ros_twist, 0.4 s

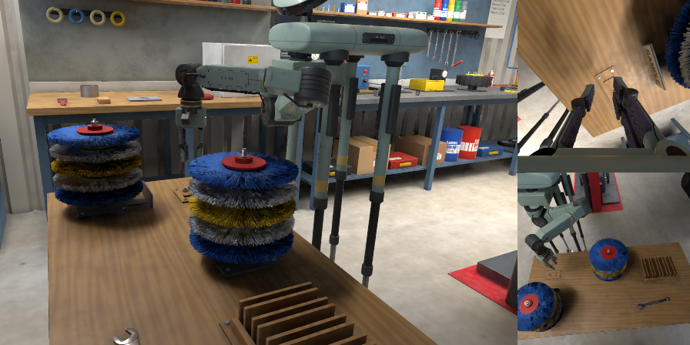R 562 131 158, 0 0 -100, 92 -38 -1, 31. Base. Camera 773 1347 502, -32 -90 -31, -95 32 4

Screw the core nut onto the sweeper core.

twist: {linear: {x: 0.020, y: -0.159, z: -0.142}, angular: {x: 0.00, y: 0.00, z: 0.00}}
gripper: {position: 0.031}
cmd_vel: {linear: {x: 0.000, y: 0.000}, angular: {z: 0.000}}
